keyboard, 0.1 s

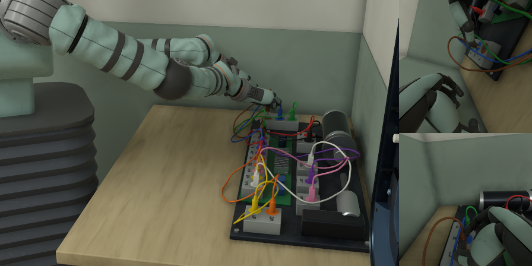R 201 568 1496, 31 67 68, 91 0 -41, 2, tips 15 28 91, 16 48 92, 5 37 53. L 134 580 1602, 21 92 33, -97 15 20, 29, tips 13 -11 91, 13 -68 91, 5 -36 62. Base. Camera 1484, 0 40 92, 100 -1 0

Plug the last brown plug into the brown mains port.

R> f3 x2
